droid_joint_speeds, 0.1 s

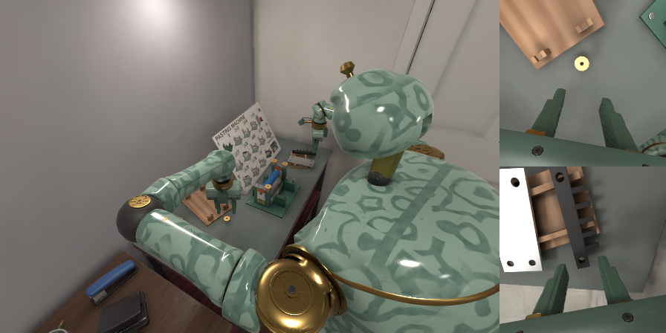R joints 84 58 -75 61 -130 103 -68, 558 -514 857, 0 0 -100, 60 -80 0, 38. L joints 105 24 -102 98 121 -95 60, 496 85 894, 0 1 -100, -66 -75 -1, 44. Torso joints 261. Base. Camera 4 371 1514, 62 -50 -61, -65 -76 -3

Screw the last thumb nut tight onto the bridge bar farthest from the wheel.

[0.00, 0.00, 0.00, 0.01, 0.00, 0.00, 0.01, 0.66, -0.10, -0.13, -0.14, -0.32, -0.15, 0.30, 0.79, 0.60, 0.000, 0.000, 0.000, 0.00]
